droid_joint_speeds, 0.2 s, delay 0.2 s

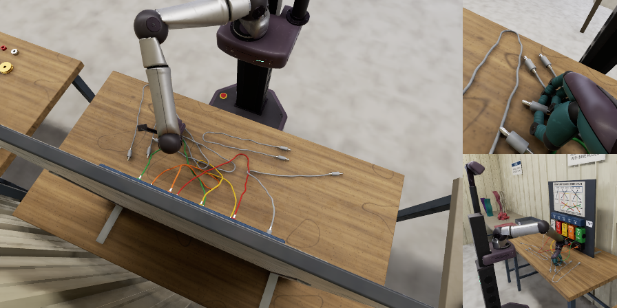R joints 38 82 51 78 106 -97 30, 481 -182 -3, 6 -39 -92, -99 -15 0, 2, tips 18 34 105, 19 58 108, 6 44 68, -10 40 61, -21 39 55. Torso joints 700. Base. Camera 837 254 998, -34 -14 -93, -39 92 0

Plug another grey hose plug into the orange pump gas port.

[0.03, -0.10, 0.04, 0.07, 0.05, -0.05, 0.00, 1.00, 0.007, 0.041, -0.023, 0.011, -0.036, -0.030, 0.000, 0.000, -0.011, 0.000, 0.002, -0.007, -0.002, 0.005, -0.007, 0.000, 0.000, 0.000, 0.00]
